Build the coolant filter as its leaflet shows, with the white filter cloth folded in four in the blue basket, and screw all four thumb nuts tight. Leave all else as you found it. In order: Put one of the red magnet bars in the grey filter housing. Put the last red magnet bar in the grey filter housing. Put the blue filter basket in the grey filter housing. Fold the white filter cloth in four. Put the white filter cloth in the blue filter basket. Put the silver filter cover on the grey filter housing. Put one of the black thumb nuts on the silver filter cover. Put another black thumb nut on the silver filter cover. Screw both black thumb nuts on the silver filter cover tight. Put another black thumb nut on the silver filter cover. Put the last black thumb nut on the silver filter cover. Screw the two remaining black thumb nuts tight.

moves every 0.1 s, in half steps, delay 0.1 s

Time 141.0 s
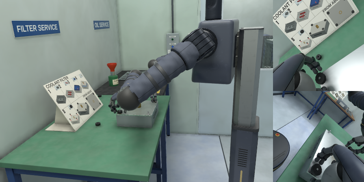C516 R519614589500600500478500402041t515519624i524574625m507575625r490540566l479539559e589551651 L468613547500600500597500477040t515481624i523426625m506426625r490460566l479461560e486568460

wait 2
Rt500504500i499496500m500496500 L500500500t500495500i500504500m500505500
hold
Rt500504500i500496500m500495500
Rt500503500i500496500m500496500 Lt500496500i500503500m500505500
Rt500503500i500496500m500496500 Lt500496500i500503500
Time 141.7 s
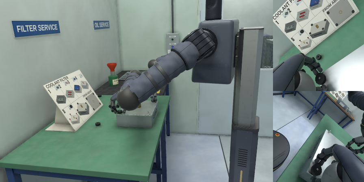C516 R519614589500600500478500402032t515523624i524570625m507570625r490540566l479539559e589551651 L468614547500600500597500477031t515477624i523430625m506431625r490460566l479461560e486568460

Rt500503500i500496500m500496500 Lt500496500i500503500m500505500
Rt499503500i500496500m500496500 Lt500496500i500503500m500499500
Rt499504500i500501500m500496500 Lt500501500i500503501m500499500
Rt500502500i500499500m500499500 Li500503501
Rt501514496i499493498m499494497r500501498l500500498 Lt500490497i500503499m500506498r500500499l500500499
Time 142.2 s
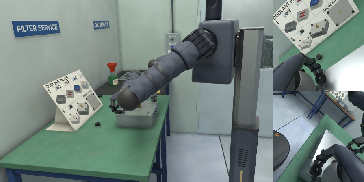C516 R519614589500600500478500402026t515525624i524566625m507565625r490540566l479539559e589551651 L468614547500600500597500477026t515474625i523433625m506432625r490460566l479461560e486568460

Rt502521494i499489497m499491496r500500497 Lt501478494i499508497m499511497r500500497l500500497
Rt502517495i499492498m499492497r500500497l501500497 Lt501480494m499509497l501500497
R500500500500518500500t502518494i499491497m500491496r500500497 L500500500500516500500t501481495m500509497r500500497
R500500500500554500500r500500497l501501497 L500500500500552500500t501480494i499509497r500500497l501499497
R500500500502580500500t503519494i498490497r500500497 L500500500500578500500t502478493m500510496r500500497
